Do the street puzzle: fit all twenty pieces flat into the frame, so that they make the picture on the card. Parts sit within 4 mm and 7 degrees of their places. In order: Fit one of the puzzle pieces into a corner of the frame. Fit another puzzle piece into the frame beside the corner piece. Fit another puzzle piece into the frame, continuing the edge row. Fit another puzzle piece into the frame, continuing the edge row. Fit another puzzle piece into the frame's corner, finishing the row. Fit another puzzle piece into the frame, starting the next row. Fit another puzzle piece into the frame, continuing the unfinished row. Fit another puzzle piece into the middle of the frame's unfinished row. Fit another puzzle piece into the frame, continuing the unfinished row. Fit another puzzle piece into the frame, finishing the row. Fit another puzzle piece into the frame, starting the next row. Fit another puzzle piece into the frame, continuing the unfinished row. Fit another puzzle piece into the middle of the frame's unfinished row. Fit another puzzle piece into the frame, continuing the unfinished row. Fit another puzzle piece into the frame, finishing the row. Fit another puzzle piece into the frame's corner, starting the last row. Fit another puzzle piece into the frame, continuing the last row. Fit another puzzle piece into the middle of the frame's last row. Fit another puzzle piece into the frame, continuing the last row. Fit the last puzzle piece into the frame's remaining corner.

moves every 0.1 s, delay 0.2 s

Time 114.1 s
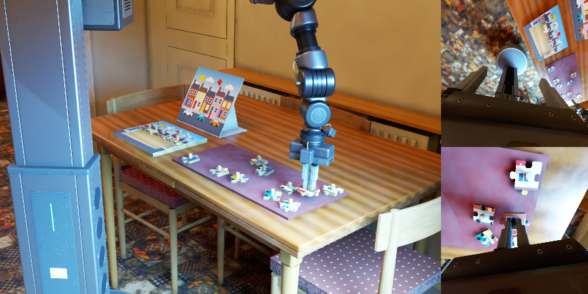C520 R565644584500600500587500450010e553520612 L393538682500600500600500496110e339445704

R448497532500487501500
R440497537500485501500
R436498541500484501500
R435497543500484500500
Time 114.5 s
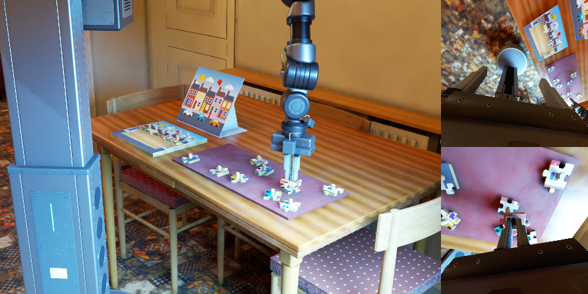C520 R551641592500600500592500461010e555512614 L392538682500600500600500496110e339445704

R435498544500484500500
R436498545500484500500
R438499545500484501500
R440499547500484501500
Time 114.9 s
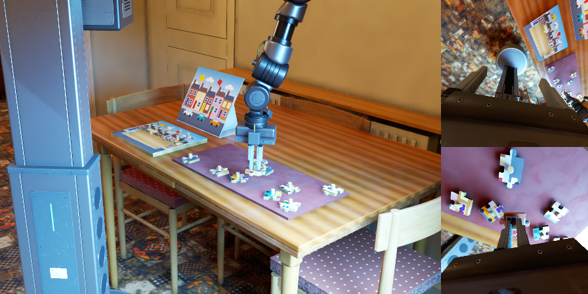C520 R526640609500600500598500482010e555514617 L392538682500600500600500496110e339445704

R440499548500483500500e487534535
R442499549500484500500
R443500551500484500500
R446501552500484500500
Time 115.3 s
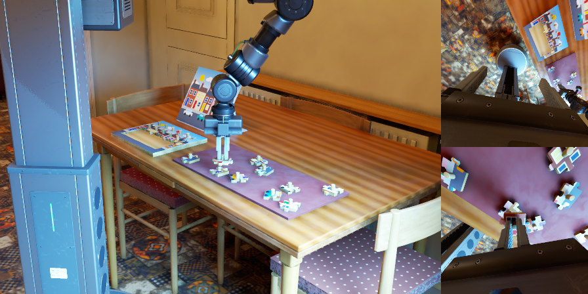C520 R503640627500600500600500504010e552524626 L392537682500600500600500496110e339445704

R447500554500484500500
R448500555499484500500e452529573
R449501557499484499500
R451502558499483499500
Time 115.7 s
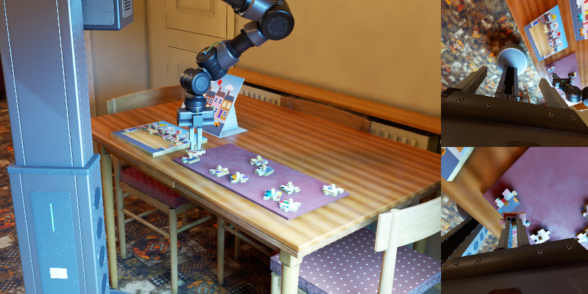C520 R482640647499600501597501526010e541539647 L392538682500600500600500496110e339445704

R451501559499483499500
R453501560500484500500
R454501561500484500500
R455502562500484500500
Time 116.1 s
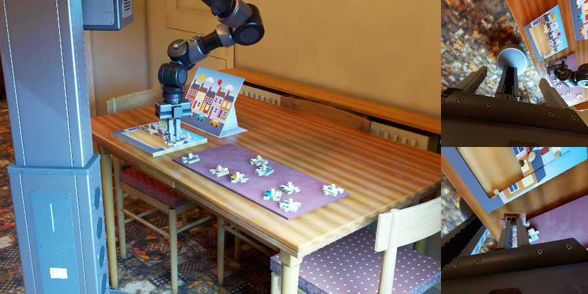C520 R463640670499600500588501547010e521546673 L392538682500600500600500496110e339445704

R456502563500484500500
R458502563500484500500
R460501563501484500500
R464501556501486500500
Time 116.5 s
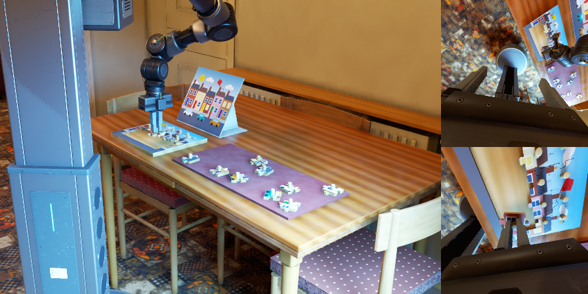C520 R445641694500600499576501565010e501545689 L392538682500600500600500496110e339445704

R470501547501488500500
R478501535501491500500
R486502524501494500500
R492506513
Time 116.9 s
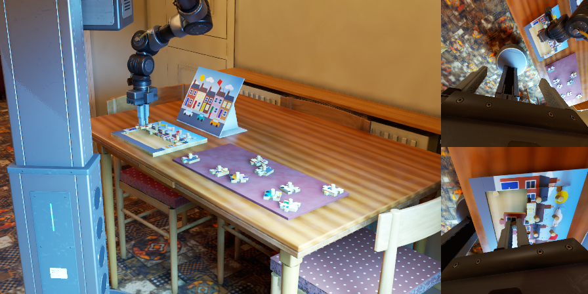C520 R431642717500600499562501578010e481542698 L392538682500600500600500496110e339445704

R497509506
R499511501
R500510500
R500508499
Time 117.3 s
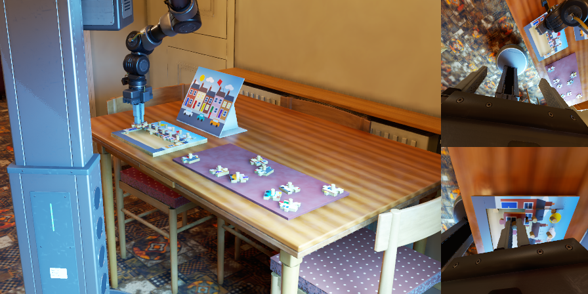C520 R427644724500600500558500582010e473542700 L392538682500600500600500496110e339445704

hold
hold
hold
R500500500
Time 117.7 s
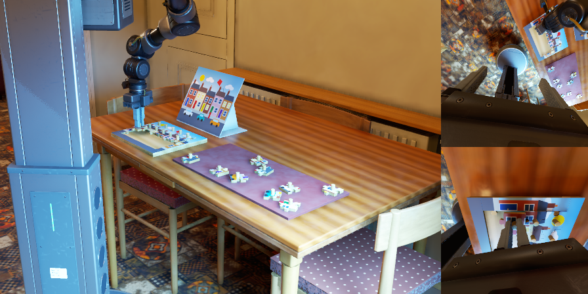C520 R427647723500600500558500582010e472544699 L392538682500600500600500496110e339445704

R500502500
R500504500500499500500
R500506500
R500506500
R500506499
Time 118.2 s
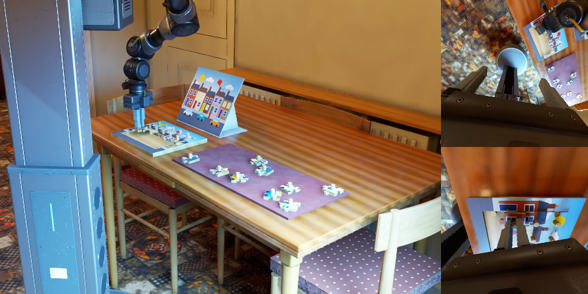C520 R427648724500600500557500582010e472544699 L392538682500600500600500496110e339445704

R500505500
R500503500
hold
hold
